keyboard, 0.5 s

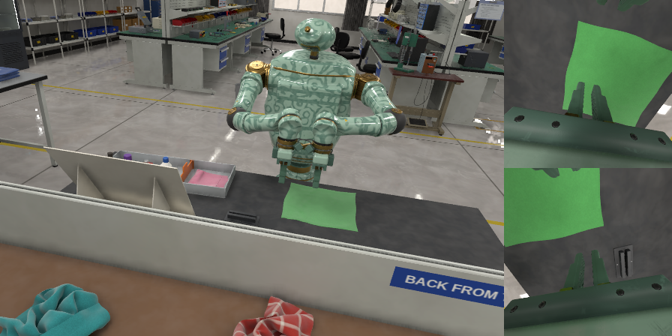R 150 602 1125, -2 100 -7, -19 -8 -98, 14. L 267 600 1101, -2 100 -7, 19 7 98, 14. Base. Camera 1531, 3 45 89, 100 -7 0

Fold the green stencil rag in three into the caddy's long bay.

B 16 103 -0.8
